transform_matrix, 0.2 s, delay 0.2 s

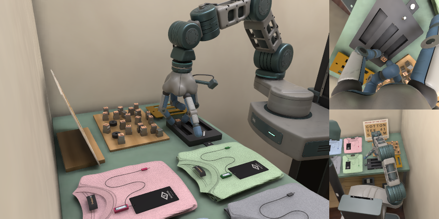R 470 21 38, 1 -5 -100, 98 21 0, 26, tips 0 -24 158, 126 0 136, 0 21 157, 23 0 98. Base. Camera 650 702 353, -18 -91 -37, -98 19 2
matrix: -0.214 0.977 0.012 0.470 0.975 0.214 -0.052 0.021 -0.054 0.001 -0.999 0.038; gripper: 0.026; thumb: 0.000 -0.024 0.158; index: 0.126 0.000 0.136; middle: 0.000 0.021 0.157; ring: 0.023 0.000 0.098
base: 0.000 0.000 0.000

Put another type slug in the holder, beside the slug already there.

gripper: 0.022; thumb: 0.000 -0.020 0.158
